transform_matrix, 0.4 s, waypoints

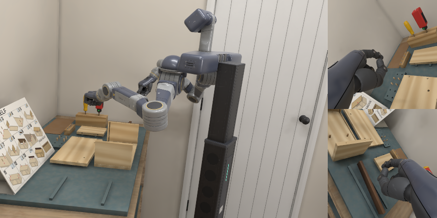R 432 -124 254, 0 0 -100, 48 88 0, 0, tips 33 78 95, 29 110 121, 5 40 64, -10 36 61, -23 37 55. L 443 310 256, 39 -14 -91, -86 31 -42, 0, tips 33 -78 95, 29 -110 121, 5 -41 64, -10 -38 59, -22 -38 54. Base. Camera -579 1437 678, 47 -85 -25, -85 -51 10
right matrix: -0.876 0.483 -0.002 0.432 0.483 0.876 0.003 -0.124 0.004 0.002 -1.000 0.254; gripper: 0.000; thumb: 0.033 0.078 0.095; index: 0.029 0.110 0.121; middle: 0.005 0.040 0.064; ring: -0.010 0.036 0.061; little: -0.023 0.037 0.055
left matrix: -0.337 -0.856 0.392 0.443 -0.942 0.306 -0.141 0.310 0.001 -0.417 -0.909 0.256; gripper: 0.000; thumb: 0.033 -0.078 0.095; index: 0.029 -0.110 0.121; middle: 0.005 -0.041 0.064; ring: -0.010 -0.038 0.059; little: -0.022 -0.038 0.054
base: 0.000 0.000 0.000

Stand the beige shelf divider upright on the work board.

right matrix: -0.778 0.625 -0.064 0.439 0.624 0.781 0.031 -0.106 0.070 -0.016 -0.997 0.245; index: 0.029 0.109 0.121; ring: -0.010 0.037 0.059; little: -0.022 0.038 0.055
left matrix: -0.329 -0.869 0.371 0.450 -0.944 0.296 -0.144 0.306 0.016 -0.397 -0.917 0.250; index: 0.029 -0.110 0.120; middle: 0.005 -0.041 0.063
